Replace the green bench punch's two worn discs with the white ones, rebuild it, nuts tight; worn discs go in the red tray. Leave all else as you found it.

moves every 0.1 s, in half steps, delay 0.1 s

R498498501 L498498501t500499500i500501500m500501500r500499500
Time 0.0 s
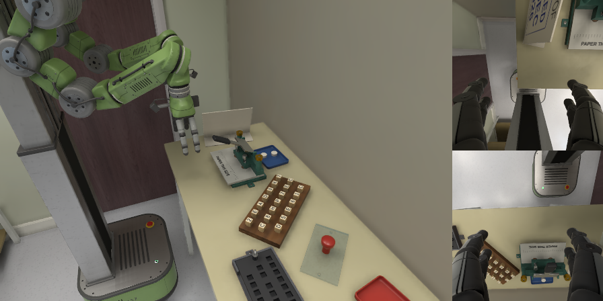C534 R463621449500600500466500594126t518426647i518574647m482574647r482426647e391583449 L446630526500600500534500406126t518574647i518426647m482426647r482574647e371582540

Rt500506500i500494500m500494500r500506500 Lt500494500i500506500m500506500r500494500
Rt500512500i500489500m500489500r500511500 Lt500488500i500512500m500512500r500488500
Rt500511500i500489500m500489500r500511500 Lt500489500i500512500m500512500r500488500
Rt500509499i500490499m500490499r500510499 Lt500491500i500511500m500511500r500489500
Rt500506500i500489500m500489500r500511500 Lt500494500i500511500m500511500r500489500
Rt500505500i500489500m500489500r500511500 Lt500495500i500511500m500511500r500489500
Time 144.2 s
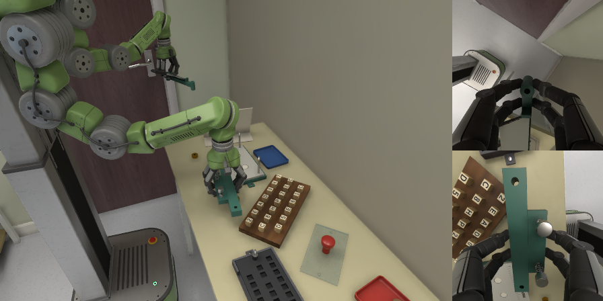C534 R494648422500600499402499480051t518467646i518534646m482534646r482467646e419601421 L423625605500600500566500575011t519513645i518486645m482486645r482513646e384582541

R528478598502494499500
R528478598502494499500
R528480598502494499500
R528478598501492497500
R528476598501492497500
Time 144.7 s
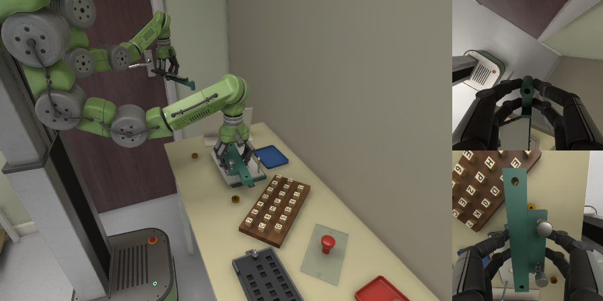C534 R502644449499600500404499474051t518467646i518534646m482534646r482467646e429597430 L423625605500600500566500575011t519513645i518486645m482486645r482513646e384582541

R528478598502494499500
R528482596502494499500
R525488591502494499500
R521498573502494499500
R517508556
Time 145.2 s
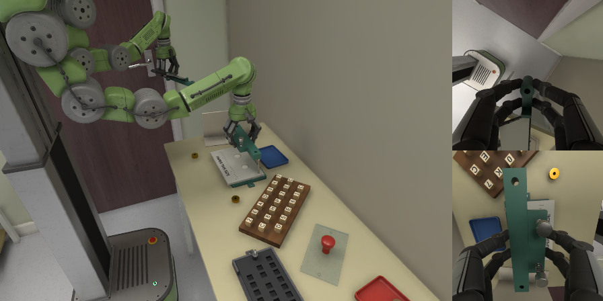C534 R510640478499600499406499467051t518467646i518534646m482534646r482467646e443589445 L423625606500600500566500575011t519513645i518486645m482486645r482513646e384582541

R509514531503498497500
R504514511503498497500
R500512500
R499508498
R499504496
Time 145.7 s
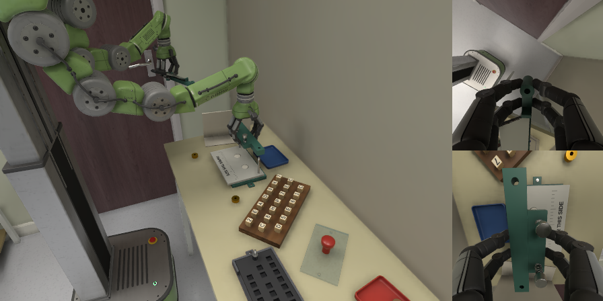C534 R512645485500600500406500465051t518467646i518534646m482534646r482467646e444589448 L423625605500600500566500575011t519513645i518486645m482486645r482513646e384582541

hold
hold
hold
R497496497
R496498495
hold
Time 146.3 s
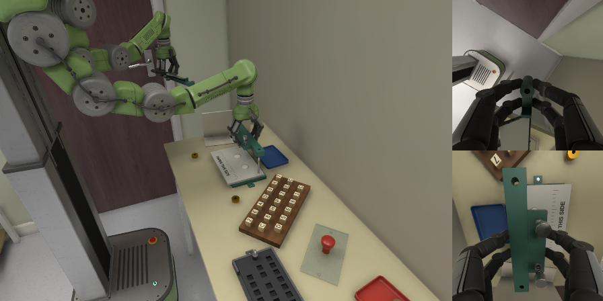C534 R512646485500600500406500465051t518467646i518534646m482534646r482467646e444589447 L423625606500600500566500575011t519513645i518486645m482486645r482513646e384582541

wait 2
R497498497
R497502497500498500500
R497506497
R499506498
R499506496
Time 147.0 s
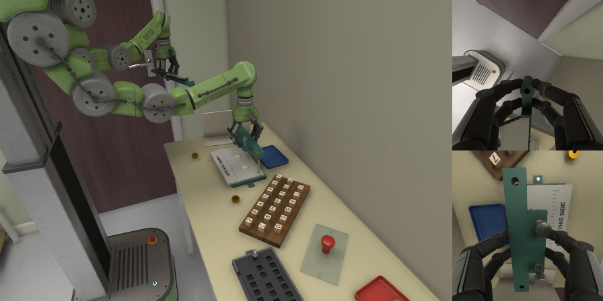C534 R512647485500600500407500464051t518467646i518534646m482534646r482467646e444590447 L423625606500600500566500575011t519513645i518486645m482486645r482513646e384582541

R499504496
R499504498
R500504500499500503500
R502504499498500505500
R501504497498500505500
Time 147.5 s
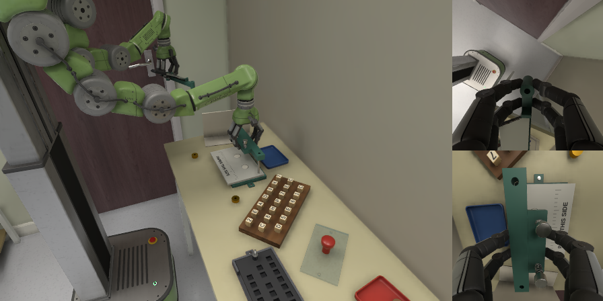C534 R512650485498600499407498464051t518467646i518534646m482534646r482467646e446589448 L423625605500600500566500575011t519513645i518486645m482486645r482513646e384582541

R499504498
R499504496501500497500
R497504497502500495500
R496504495502500495500t500533487
R494504496502500495500
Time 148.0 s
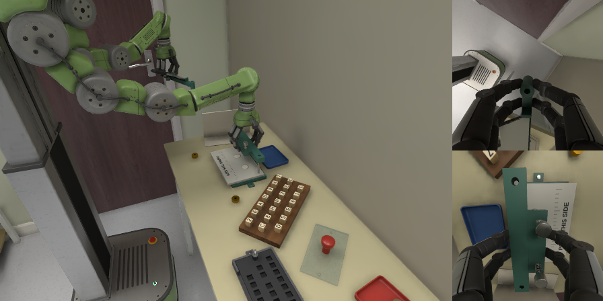C534 R512652485498600499406498465051t518467646i518534646m482534646r482467646e445589448 L423625606500600500566500575011t519513645i518486645m482486645r482513646e384582541

hold
R497498497
hold
hold
R497512497
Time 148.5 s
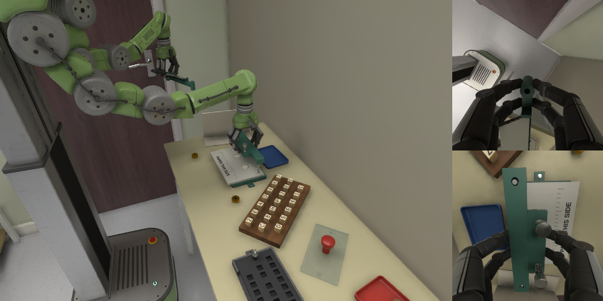C534 R512654485500600500406500465051t518467646i518534646m482534646r482467646e444591447 L423625606500600500566500575011t519513645i518486645m482486645r482513646e384582541

R497528497
R497536497
R497536499
R497530499
R497522497
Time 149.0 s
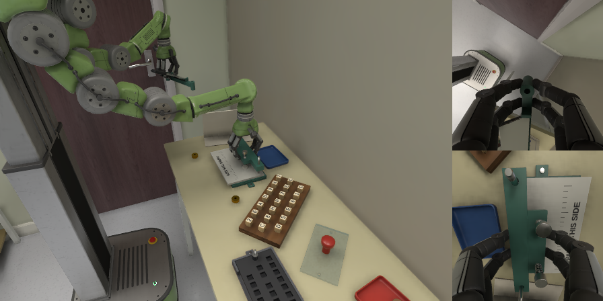C534 R512663485500600500406500465051t518467646i518534646m482534646r482467646e444593448 L423625606500600500566500575011t519513645i518486645m482486645r482513646e384582541

R497514497
R499510496
hold
hold
hold
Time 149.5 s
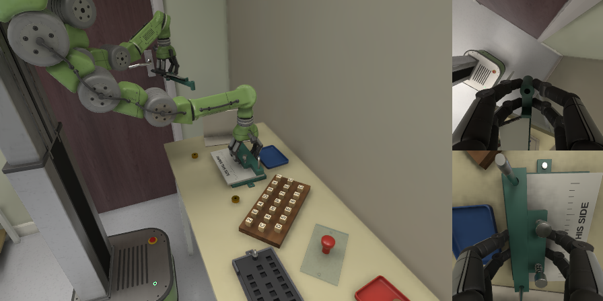C534 R512667485500600500406500465051t519467646i518534646m482534646r482467646e444593448 L423625606500600500566500575011t519513645i518486645m482486645r482513646e384582541

R497496497
R497500499t500526492i500461485m500461485r500538485
Rt500509498i500486497m500486497r500514497
R497498497t500499500i500500501m500500501r500500501
Rt500499500i500501500m500501500r500499500
Rt500499500i500501500m500501500r500499500
R497496497t500499500i500501500m500501500r500499500 Lt499471483i501542473m501545464r501454464
R497492497t500495500i500505500m500505500r500495500
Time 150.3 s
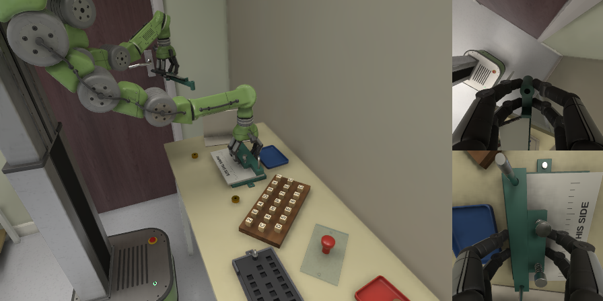C534 R512667485500600500406500465056t519464646i518537647m482536647r482464647e444593448 L423625606500600500566500575011t519513645i518486645m482486645r482513646e384582541

R499484496t500489500i500511500m500511500r500489500
R499474496t500491500i500509500m500509500r500491500
R499466498i500505500m500505500
R497468499
R497478499
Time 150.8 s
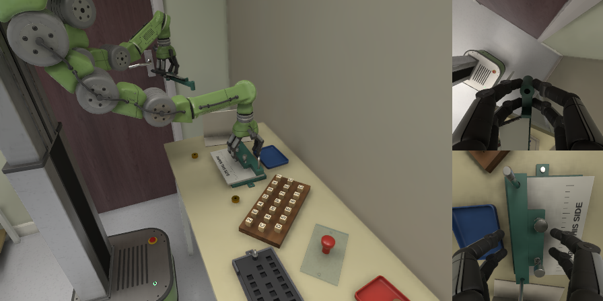C534 R512661485500600500406500465076t519454646i518546647m482546647r482454647e444592447 L423625605500600500566500575011t519513645i518486645m482486645r482513646e384582541

hold
hold
R499498496
R499494496t500503501i500498500m500497500r500503500 L499496496
R498474494500504500500t500509501i500492500m500492500r500508500 L503496490
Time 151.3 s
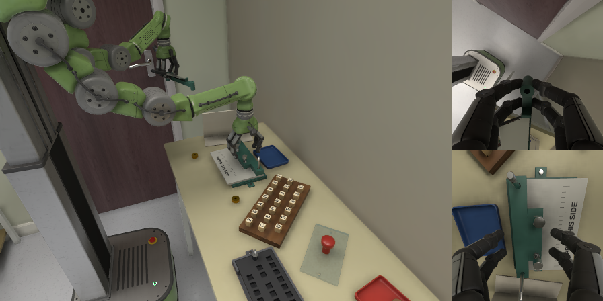C534 R512659485500600500406500465076t519454646i518546647m482546647r482454647e444592448 L423625606500600500566500575011t519513645i518486645m482486645r482513646e384582541

R498452488500512500500t500512500i500488500m500488500r500512500 L511496483499502498500
R495438459500528500500t500512500i500488500m500488500r500512500 L519496471497504499500
R492436426500542500500t500512500i500488500m500488500r500512500 L528496460497506499500
R490446399500550500500t500507500m500492500 L541496444497506499500
R489458385501554502500t500510498i500485497m500486497r500514497 L555496430497508499500
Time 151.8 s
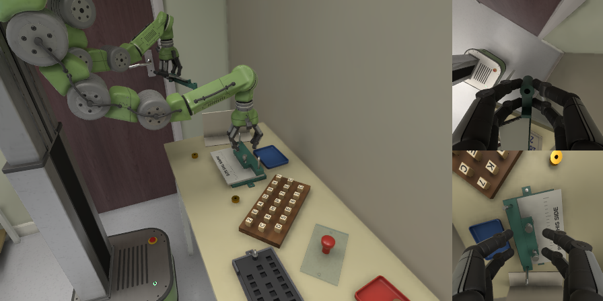C534 R511645472501600500400501492041t519472647i518530647m482529647r482471647e440594440 L429625597500600499569501572011t519513645i518486645m482486645r482513646e385582538

R489466378499556503500t500503500i500498500m500498500r500502500 L564498420497510499500
R489470378499556503500t500504499i500495499m500495499r500505499 L567500417497512499500
R489470378498556501500t500515495i500480493m500480493r500520493 L567500417497512499500
R489470380498554501500t500500501i500500501m500500501r500500501 L567498417497512497500
R489470385499552503500t500496502i500505502m500505502r500495502 L567498415497510497500
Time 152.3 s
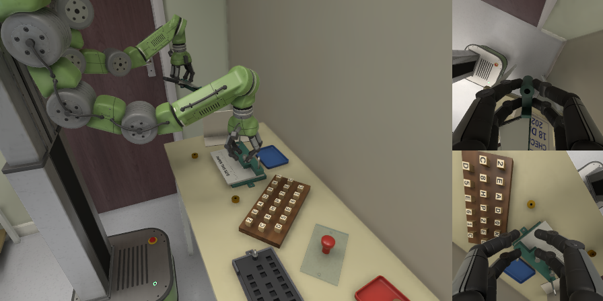C534 R509636440501600501409501541012t518485644i518513643m482513643r482487643e435595427 L448626576499600499576501565011t519513645i518486645m482486645r482513646e389584531

R489474395499548503500 L567498415497510497500
R491480418498536501500 L569498416496512500500
R492486445498524501500 L570498418496512500500
R497492474498512501500t500499500 L568500419497512497500
L567500417497510497500
